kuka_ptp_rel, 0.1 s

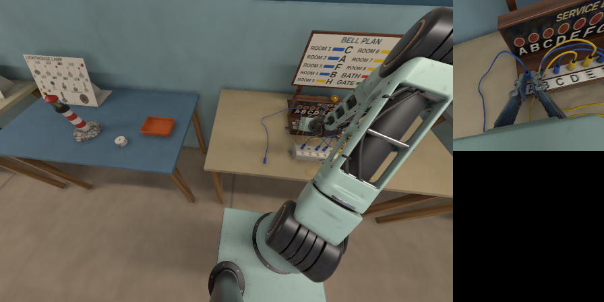R joints 29 43 4 116 142 29 14, 621 -184 76, 74 0 -67, 0 -100 0, 13. Torso joints 403. Base. Camera -11 144 686, 54 7 -84, 13 -99 0

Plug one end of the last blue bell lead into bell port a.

PTP_REL {A1 -0.12, A2 0.33, A3 -0.14, A4 -0.10, A5 0.18, A6 0.23, A7 -0.17}
GRIP(0.0)
